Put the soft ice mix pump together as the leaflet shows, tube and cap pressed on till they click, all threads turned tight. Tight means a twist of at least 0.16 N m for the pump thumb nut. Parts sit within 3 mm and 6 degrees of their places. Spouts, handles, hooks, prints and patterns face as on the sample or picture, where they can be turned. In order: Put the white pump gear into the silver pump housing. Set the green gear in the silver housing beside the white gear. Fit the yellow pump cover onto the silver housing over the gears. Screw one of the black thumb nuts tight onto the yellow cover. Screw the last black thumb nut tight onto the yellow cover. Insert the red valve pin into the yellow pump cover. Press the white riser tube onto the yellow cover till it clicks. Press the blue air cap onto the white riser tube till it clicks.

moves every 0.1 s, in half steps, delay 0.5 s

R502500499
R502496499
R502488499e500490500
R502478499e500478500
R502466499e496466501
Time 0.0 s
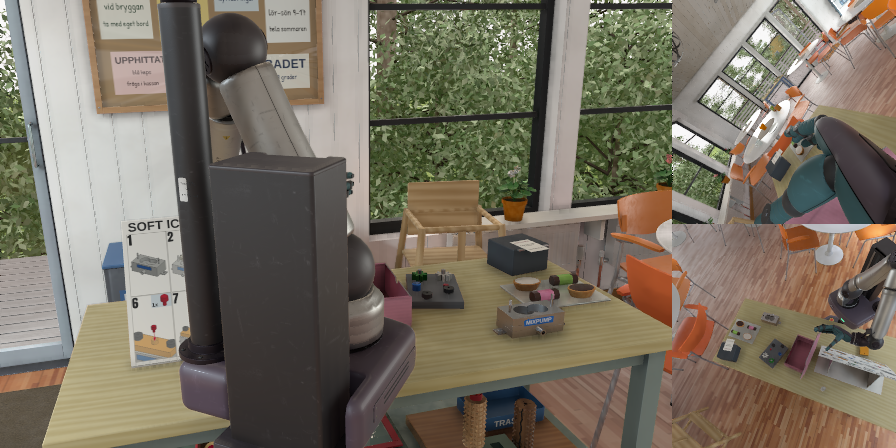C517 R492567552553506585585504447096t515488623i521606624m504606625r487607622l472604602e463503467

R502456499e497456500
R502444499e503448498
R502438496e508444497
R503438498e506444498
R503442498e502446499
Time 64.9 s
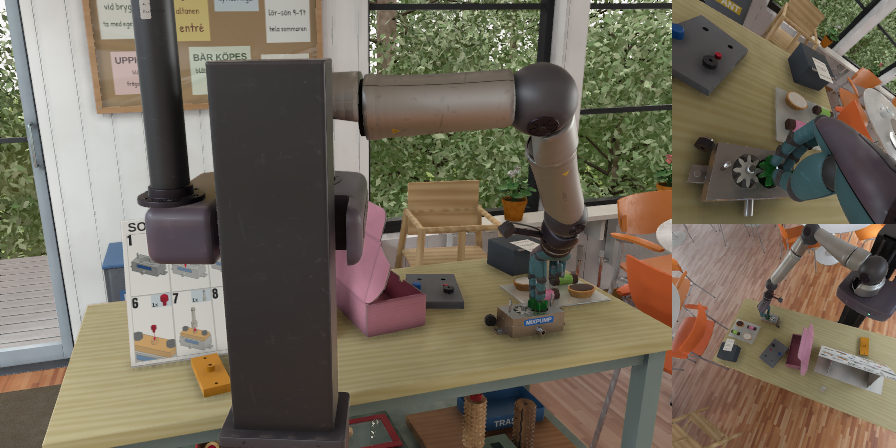C517 R604632542500600500516500599000t514539624i524555625m505555625r490543556l478542551e569522457

R497512500
R497512500
R498508501
Ri497490496m501493497
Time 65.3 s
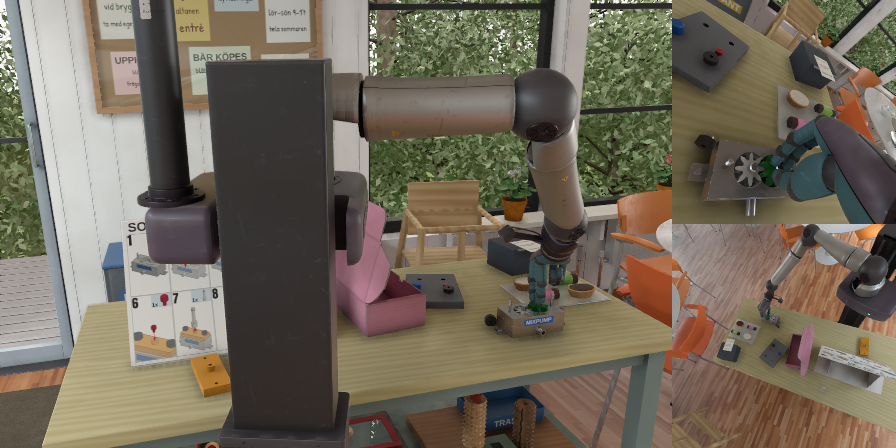C517 R605634542500600500516500599000t514539624i524555625m505555625r490543556l478542551e569524458

R497498500
hold
hold
hold
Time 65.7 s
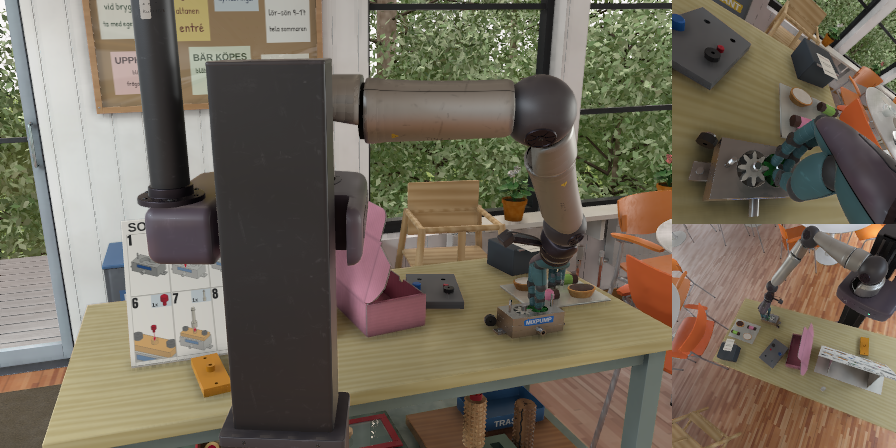C517 R604636542500600500516500599000t514539624i524555625m505554625r490543556l478542551e569526458

hold
hold
Rt501511496i499493497m499495498
Rt500503499i500498499m500499499
Rt500499500i500501500m500501500
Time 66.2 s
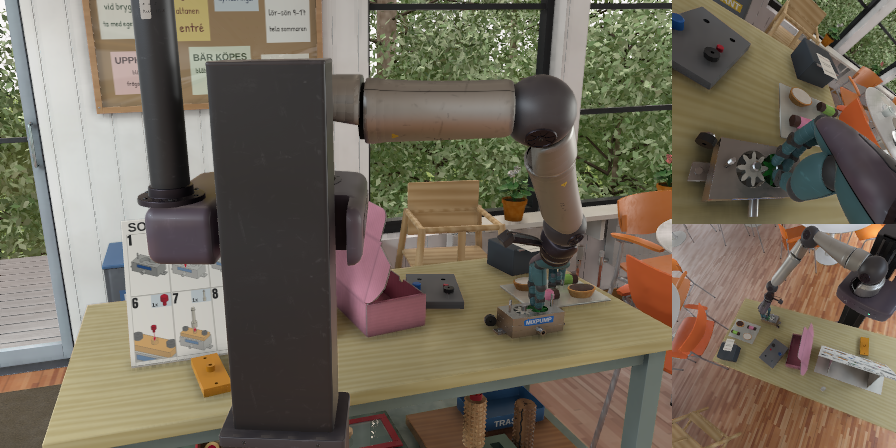C517 R604636542500600500516500599001t514539624i523555625m507555625r490543556l478542551e569526458

R499500498t500497500i500504500m501504500
Rt500495500i500506500m500506500
Rt501491500i500509500m500509500r500498504l500499504
Rt501494500i500508500m500509500r500499504l500499503
Ri500503500m500504500r500498507l501498506
Rm499500500
Rm500498500r500499505l500500503
Ri500499500r500500502l500500502
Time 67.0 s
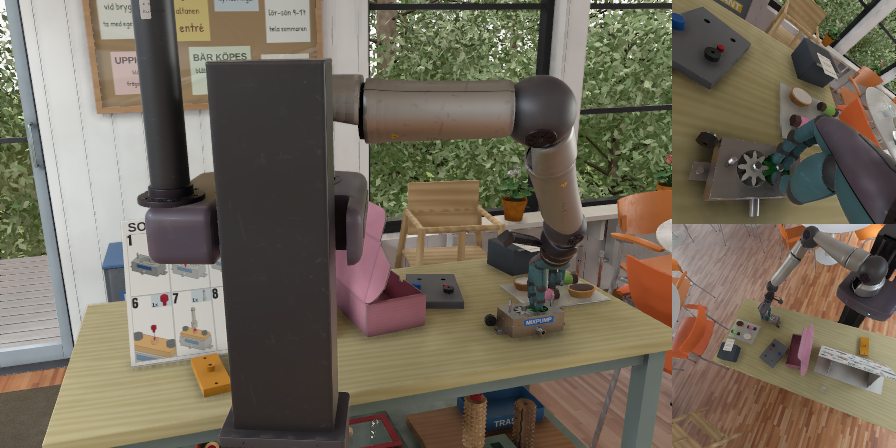C517 R604636542500600500516500599010t514535624i524560625m507559625r490543556l478542551e569526458

Rr500500502l500500502
R497496500
R497490500
R497482500
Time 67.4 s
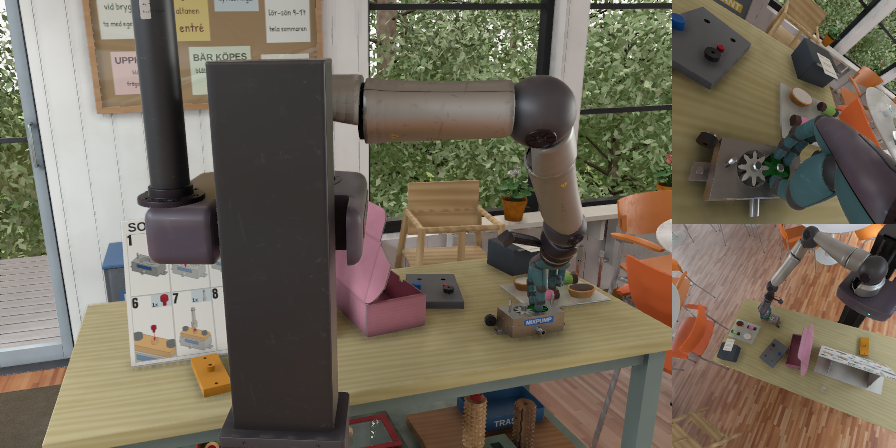C517 R604636542500600500516500599020t515530624i524565625m506565625r490541563l479539557e569526458

R499480498
R499480498
hold
hold
hold
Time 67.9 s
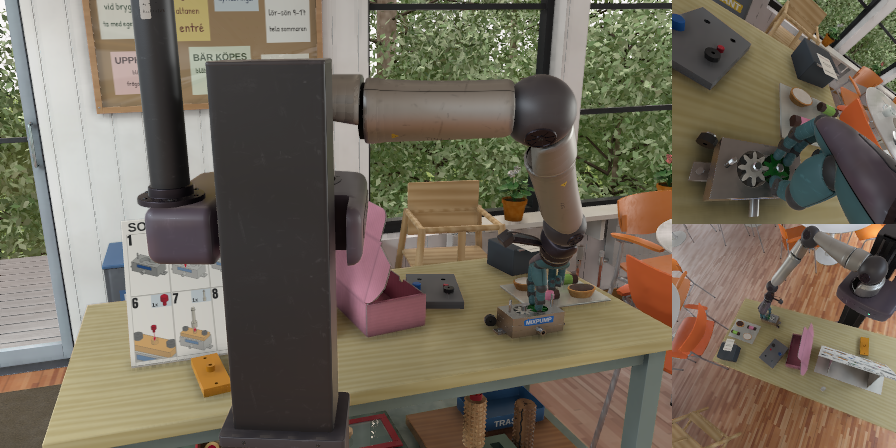C517 R604636542500600500516500599019t515530624i524564625m507564625r490540566l478539559e569526458

hold
Rt500498501i500503501m500499500
Rt500489503i499514503m499491494
Rt499474502i496528502m498480474
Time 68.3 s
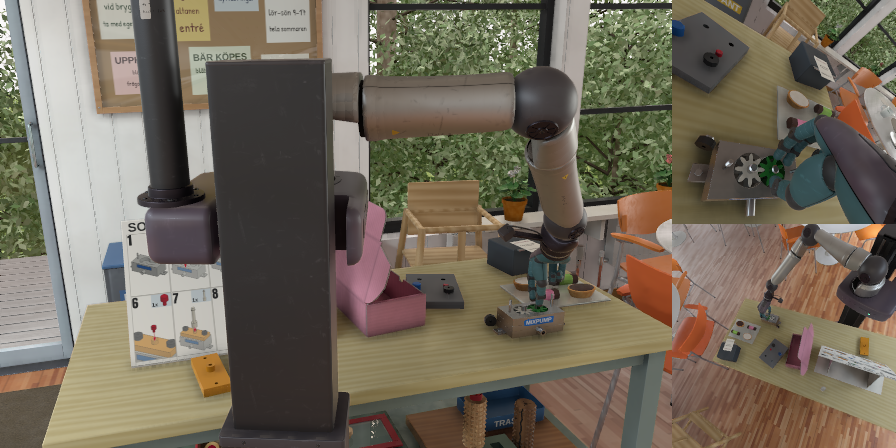C517 R604633542500600500516500599019t515530624i524564625m507564625r490540566l478539559e569523457

Rt500465499i493535498m499480458
Rt500469496i493528495m500489462
hold
Rm501501489
Rm501501494
hold
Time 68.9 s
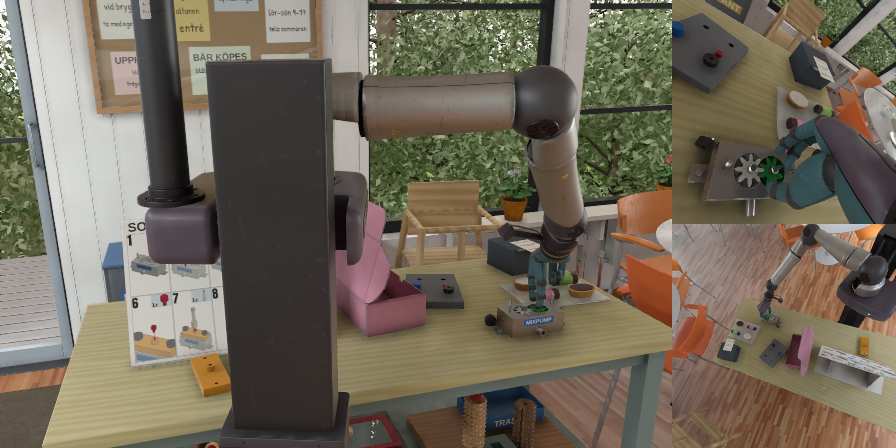C517 R604633542500600500516500599031t515519627i523578628m506553617r490540566l478539559e569523457

Rt500499500
Rt500503501i499496501
R497484500501500504500t500511502i499488502
R494464502502502512500t500516502
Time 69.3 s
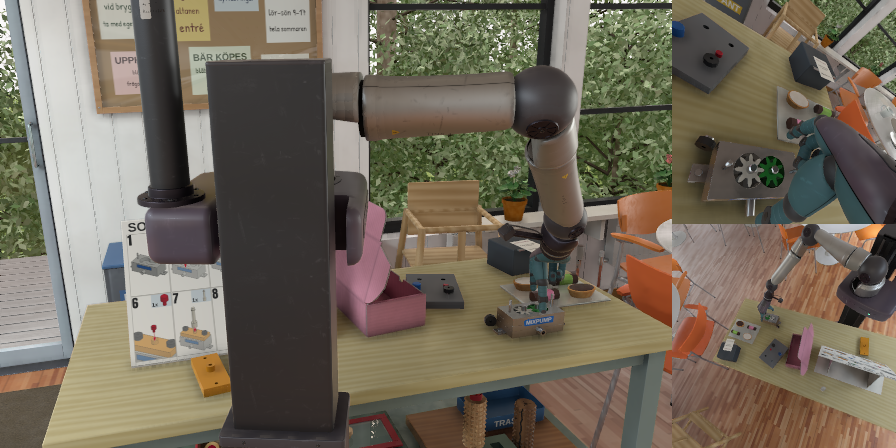C517 R604633542500600500516500599070t515489623i516605624m506543578r490540566l478539559e569523457

R477444510503502520500t500510501i500492501
R455434521505500529500i500494500
R428444532505494535500i500498500
R409464539503486533500t500505500i500495500m500500499
R394488543504478530500t500501500i500498500m499500500
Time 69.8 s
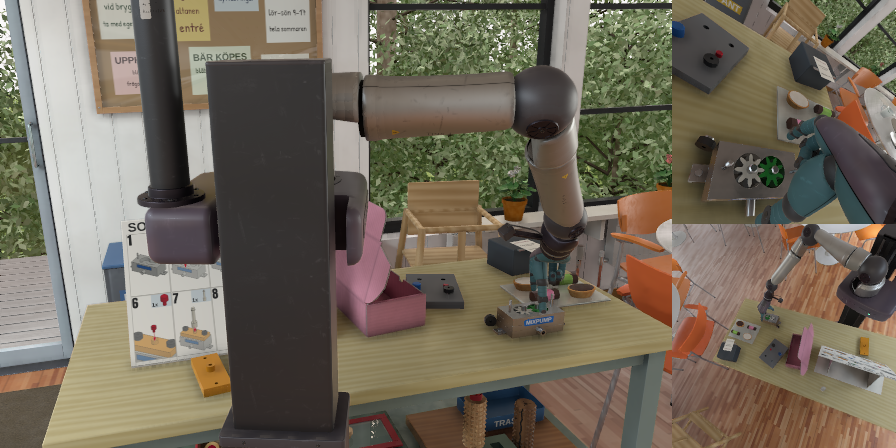C517 R604632542499600500516500599066t515491624i515601624m506543574r490540566l478539559e569523457

R390504544503472526500t500507500i500492500m500500499r500500499l501500499
R388516543500468523500t500500499i500501500m500500501r500500501l501500500
R387524538499466521500i500501500
R392536535497468522500t500498500r500500501l500500501
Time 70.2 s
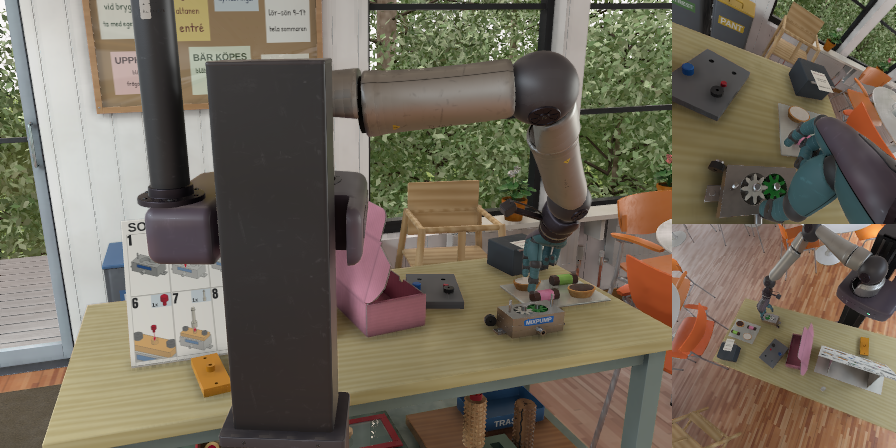C517 R597622545484599503516500599051t515501625i515591625m506543574r490540566l478539559e568518457

R397550531497472525500i500501500
R408562529497478528500
R420570531497486528500
R436562525497494525500
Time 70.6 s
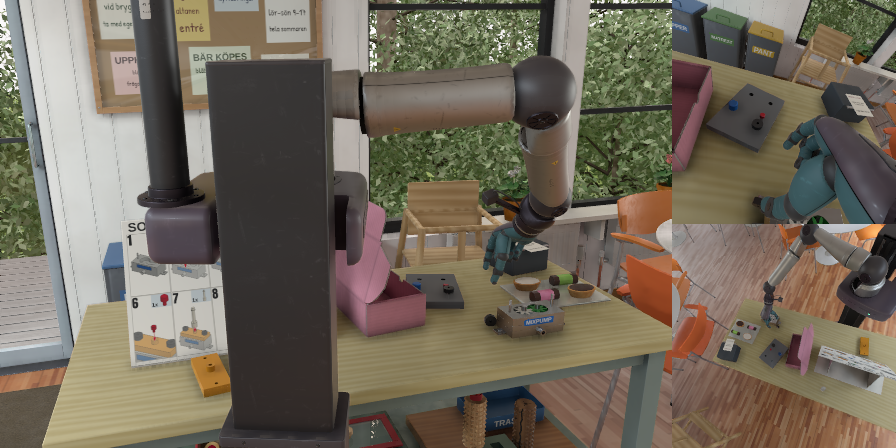C517 R578622553468595500500500600043t515506625i515586625m506543574r490540566l479539559e569520461

R450548517497498518500e490564526
R469528506499500511500e493540511
R484512502e497520505
Re500506503
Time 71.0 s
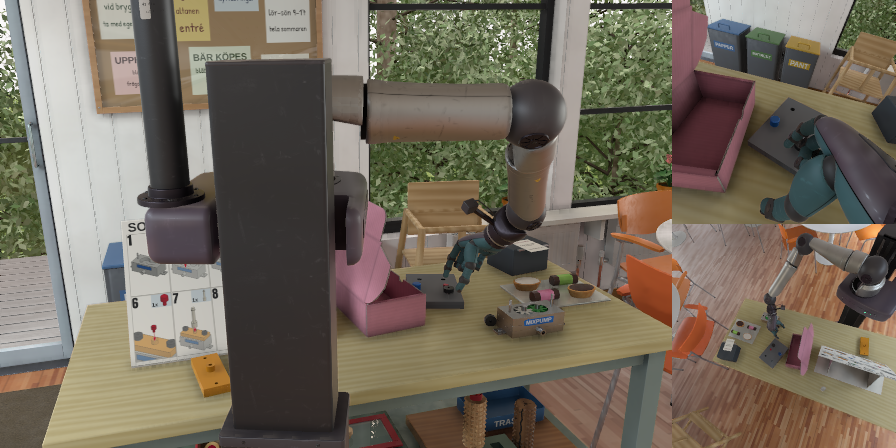C517 R562628557457590492484501599047t515504624i515589625m506543575r490540567l479539560e570530470

hold
hold
R486498496
R477498493
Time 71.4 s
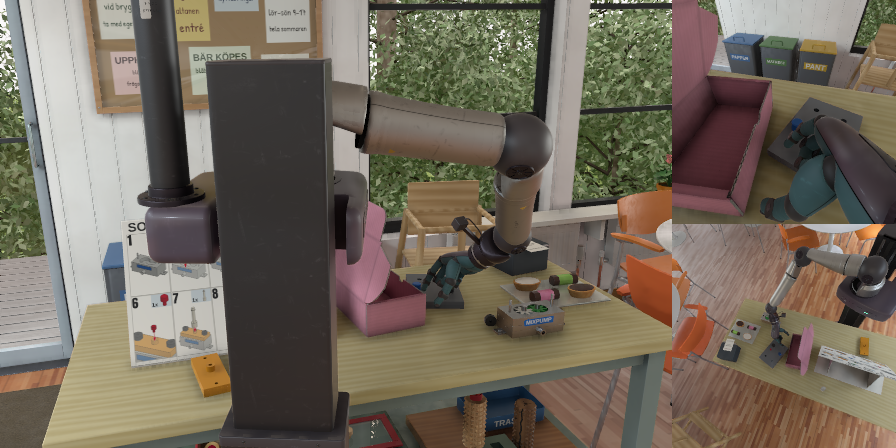C517 R550639562444582488480500598047t515504624i515589625m506543575r490540567l479539560e568542476

R468498492
R465498492
R464498493
R464498493
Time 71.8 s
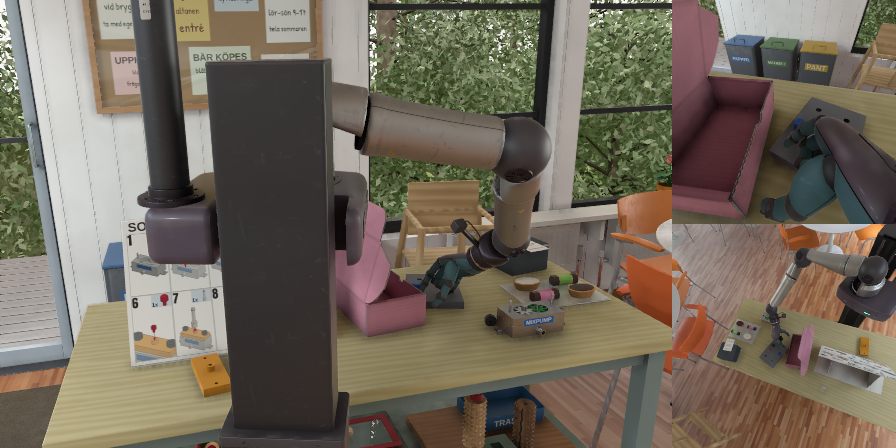C517 R549639562444582489480500598047t515504624i515589625m506543575r490540567l479539560e568542476

R464498493
R464498490
R465500492
R468500492
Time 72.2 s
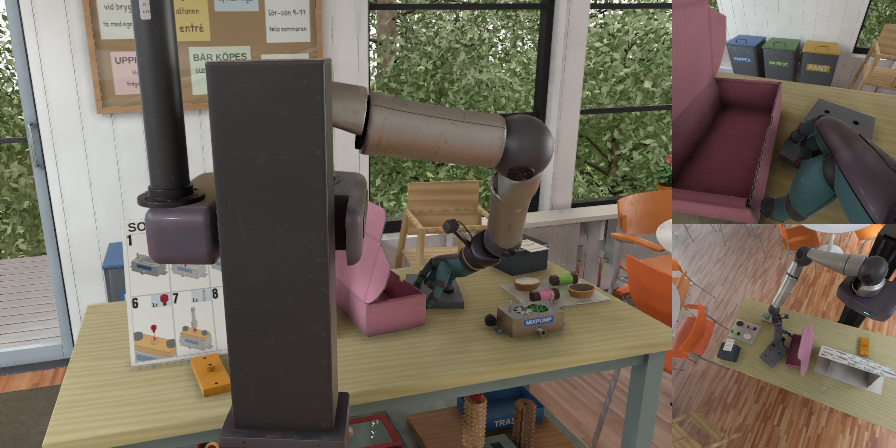C517 R544639561444582489480500598047t515504624i515589625m506543575r490540567l479539560e568541475

hold
R489498496
hold
hold
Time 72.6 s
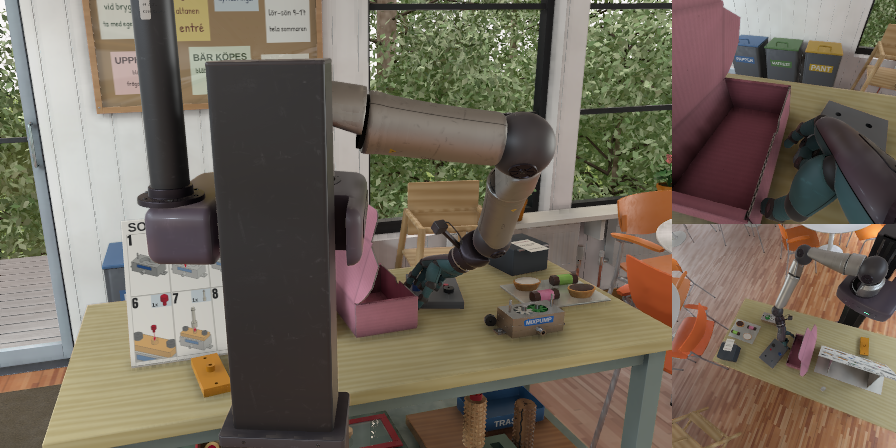C517 R538639559444582489480500598047t515504624i515589625m506543575r490540567l479539560e569540474

hold
R512480503498496501500t500511500i500488500
R527458504498490504500
R533426499498482507500t500510500i500489500
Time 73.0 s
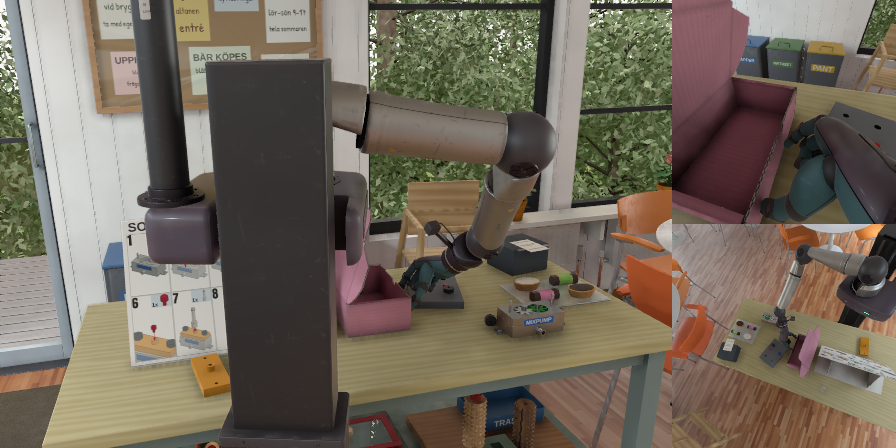C517 R535639559444582489480500598047t515504624i515589625m506543575r490540567l479539560e569540473

R527402486497476510500t500509500i500490500e505446503
R519384472497472510500t500509500i500495500e505434493
R509378460497470510500i500494500
R501378453495466509500t501502499i501494499m500500499r500500499l500500499
R497380448495464509500t501501500i500498500m500500499l500499500
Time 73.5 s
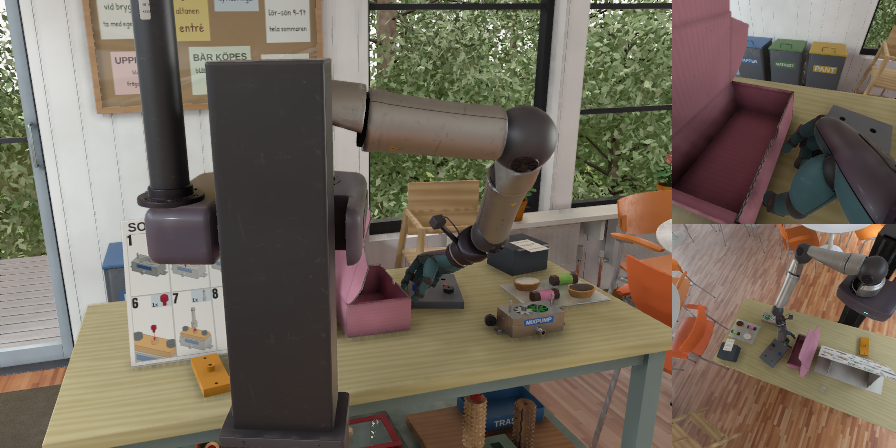C517 R537636559443581487478500597035t515512625i515580626m506543575r490540567l479539560e569538474

R493380447493460511500t501505499i501494499l500500499
R488382443493458511500t500501500i500501500m500500501l500500501e493436498
R482386442493456511500m500500501
R475392440493456508500
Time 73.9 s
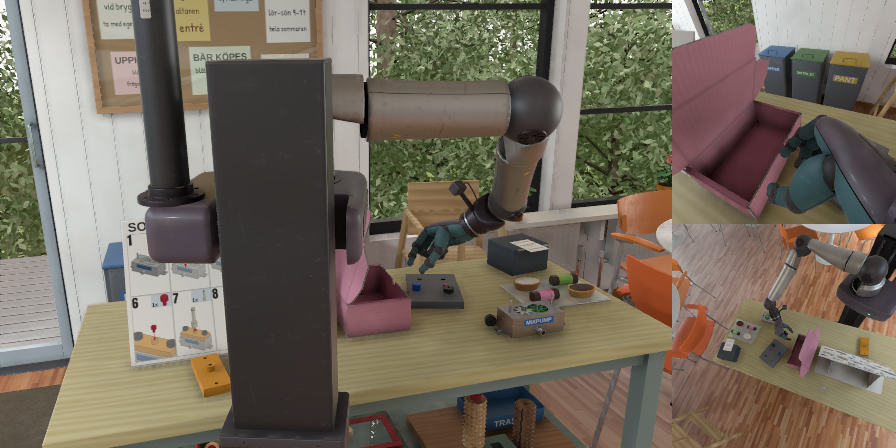C517 R541618555442578477463500593021t514522625i515573626m506543575r490540567l479539560e570527473

R469398438493454508500i499501500
R457406437492454506500
R445418434492454506500l500500499
R429430434494454505500e483448498
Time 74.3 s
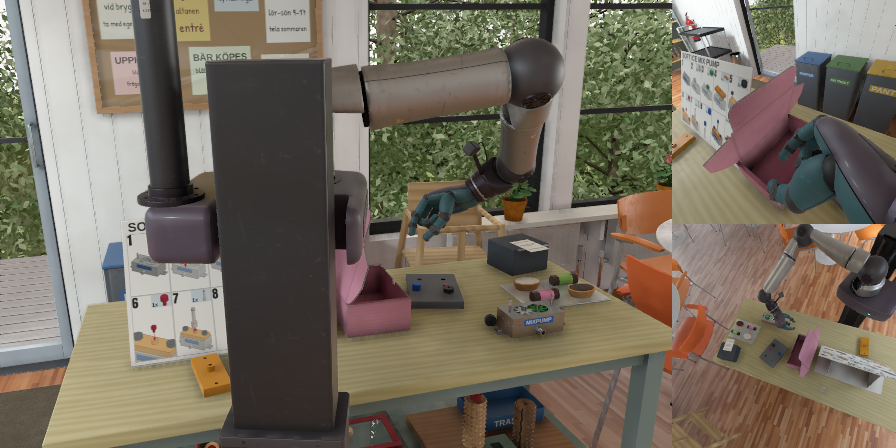C517 R541597545445574461443500582015t516525624i516567625m506543574r490540566l479539559e569514472

R412450432494454505500e486460498
R398470436494456502500e489472509
R387498442494456502500
R379518451496458501500
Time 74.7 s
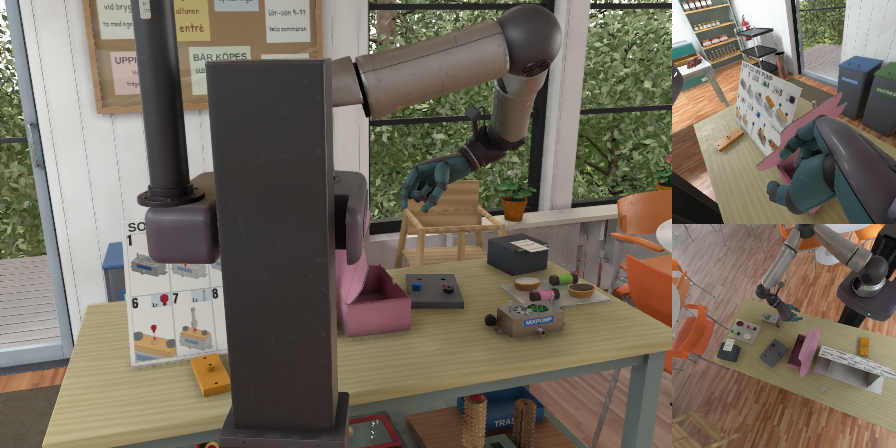C517 R536577533456570443421500561018t515523624i515570625m506543575r490540566l478539560e567502472

R377538458498460501500
R379550463500464500500
R383562468503470500500e504542579
R385568474506476501500e502552583
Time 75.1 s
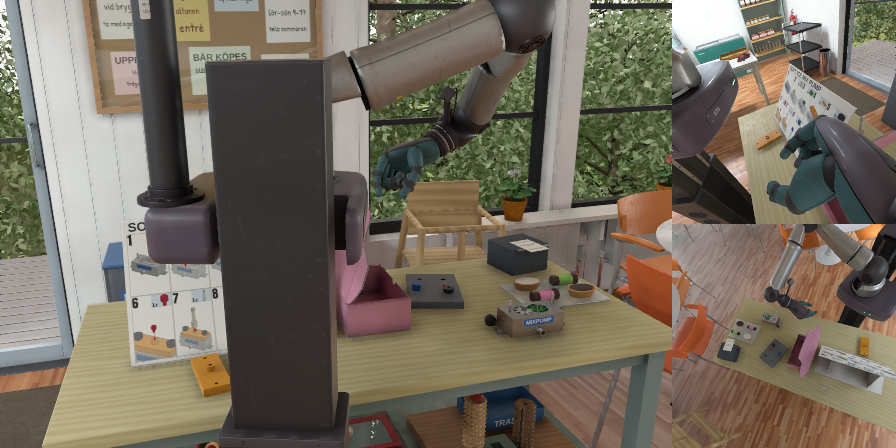C517 R521569521473567431407500537018t515523624i515570625m506543575r490540566l478539559e564494472

R390574478508482501500e499558582
R393576481513486500500e492558586
R395580481514494499500e491560576
R399582483517500499500e486558572
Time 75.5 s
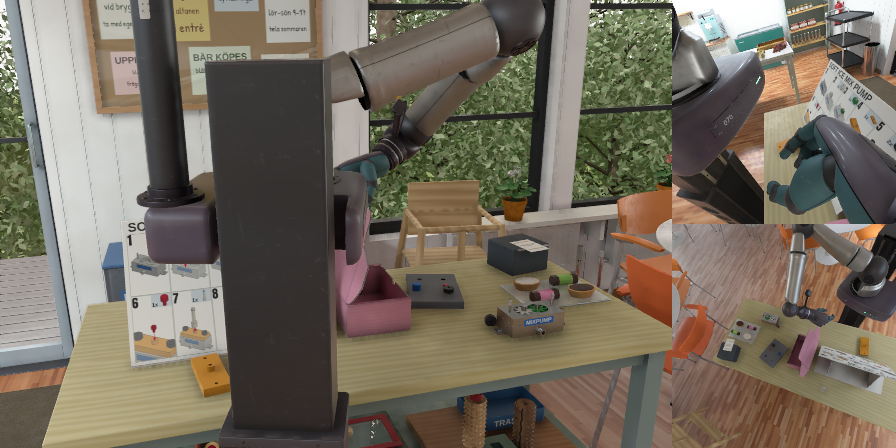C517 R501575513490565425401500513018t515523624i515570625m506543575r490540566l478539559e564495482

R402586483518508501500e486562562
R405588484520514499500e483556559
R408590484524520498500e481554553
R411590484526526497500
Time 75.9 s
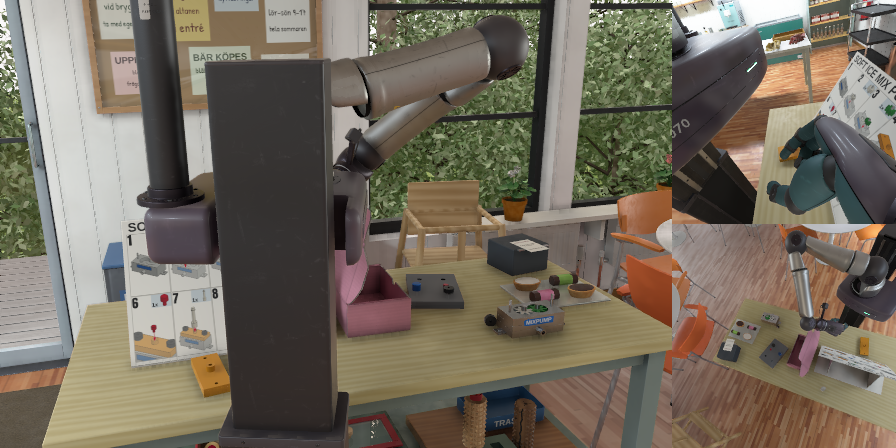C517 R482589509499569428400500502018t515523624i515570625m506543575r490540566l478539559e563505497

R415592486527532496500
R418592484526536494500
R424588481525536496500
R435578480523534494500e350490652
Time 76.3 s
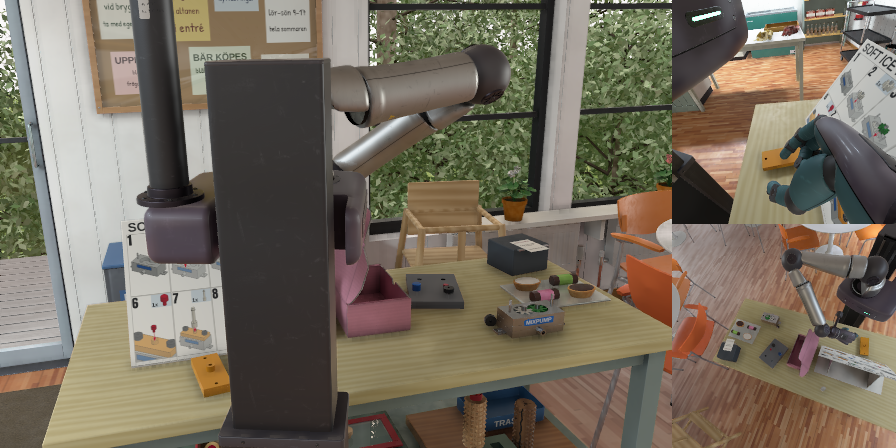C517 R465605507496576435400500506018t515523624i515570625m506543575r490540566l478539559e560515510

R453562483519528495500e350492632
R474548487516522495500
R488528492510514497500
hold
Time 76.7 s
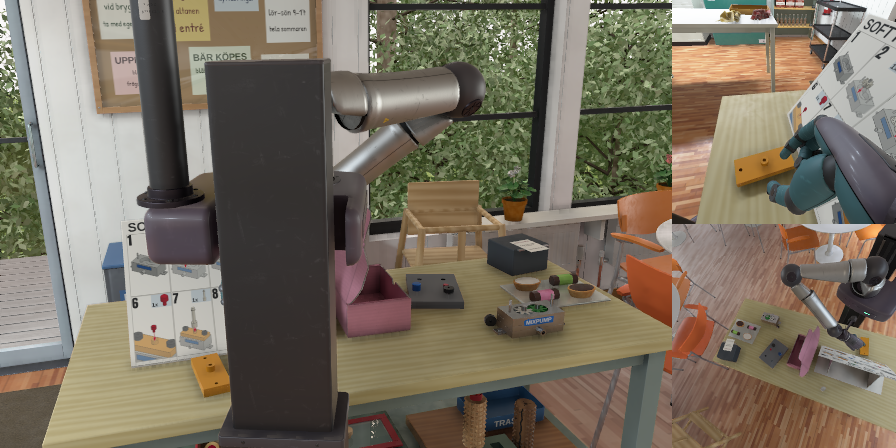C517 R450621505488585448403501525018t515523624i515570625m506543575r490540566l478539559e553523522

hold
hold
hold
hold
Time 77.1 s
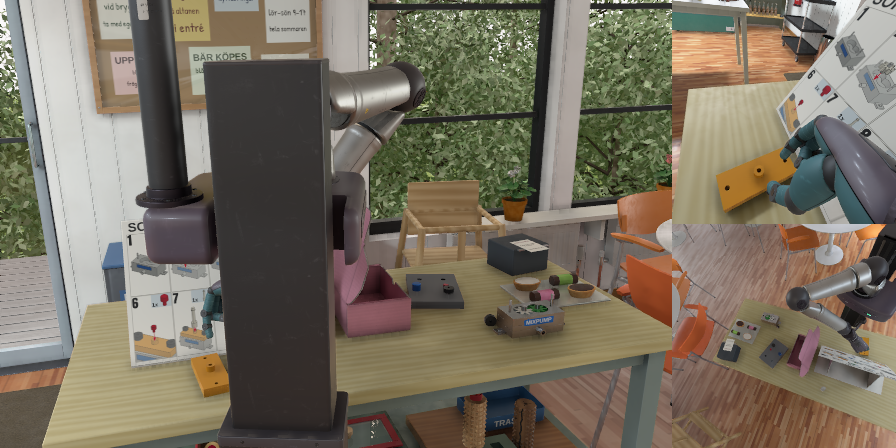C517 R442632502483589459408500538018t515523624i515570625m506543575r490540566l478539559e530522545

hold
R502502499
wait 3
R492514483
R485530471
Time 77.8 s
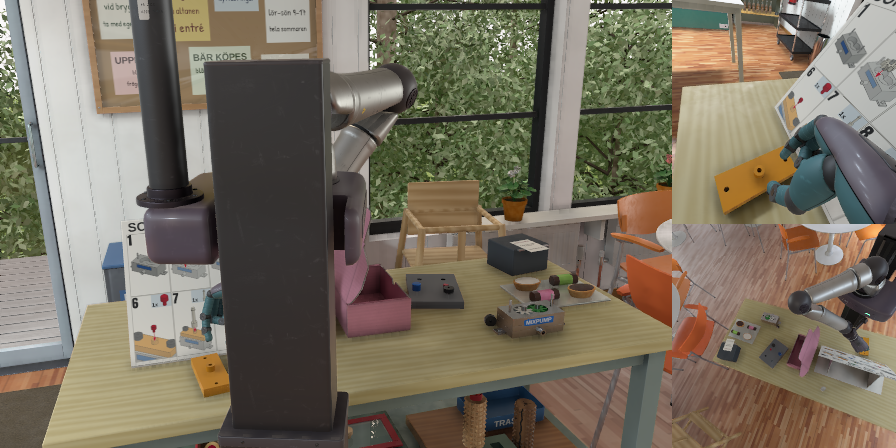C517 R441633502483590461409500541018t515523624i515570625m506543575r490540566l478539559e526523547

R481540467
R486538473
R491534479
R494530487
R497520492
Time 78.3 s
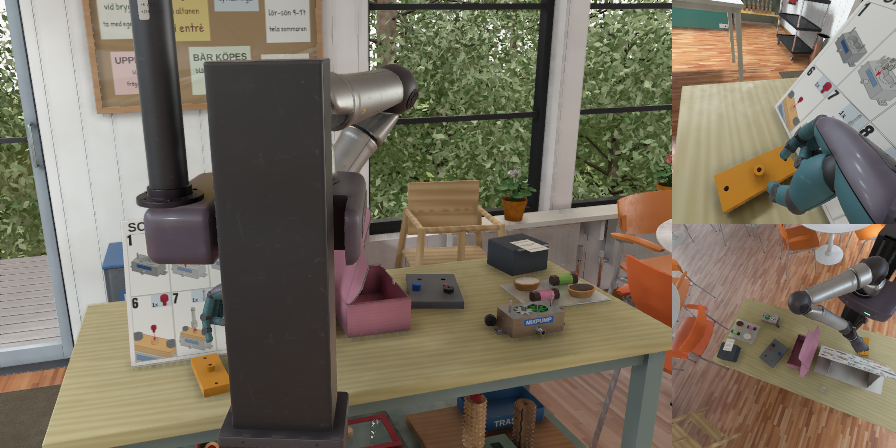C517 R441634502483591461409500541018t515523624i515570625m506543575r490540566l478539559e526524547

hold
R500502497
hold
hold
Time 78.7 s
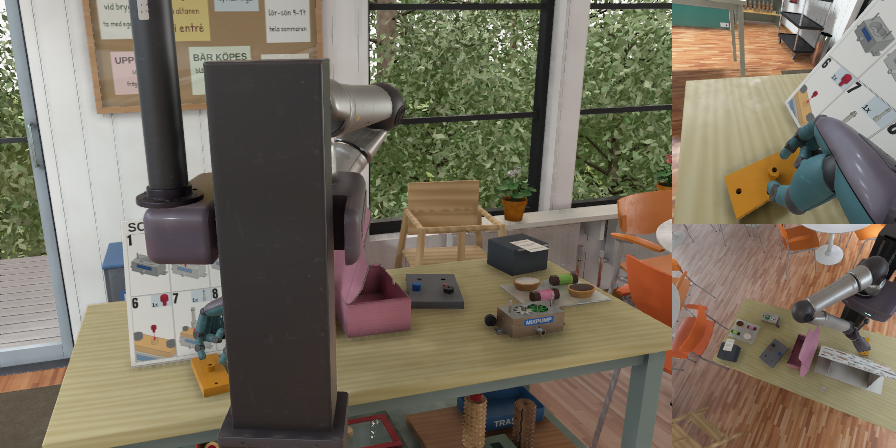C517 R438641497483590461409500541018t515523624i515570625m506543575r490540566l478539559e520533550

Rt500504500i500496500
hold
hold
Rt499504500i500496500
Ri500496500
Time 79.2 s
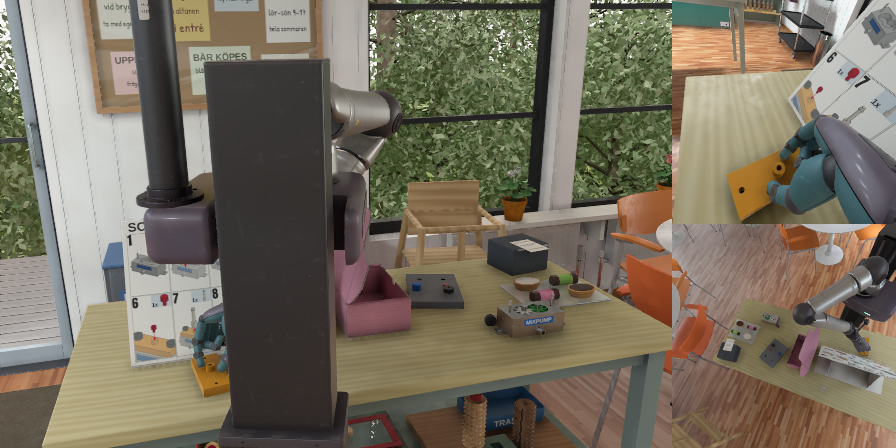C517 R438643496483591461409500541018t515523624i515570625m506543575r490540566l478539559e519536550

Rt499503500i500496500
Rt499504500i500496500
Rt499504500i500496500
Rt499504500i500497500
Rt499504500i500501500
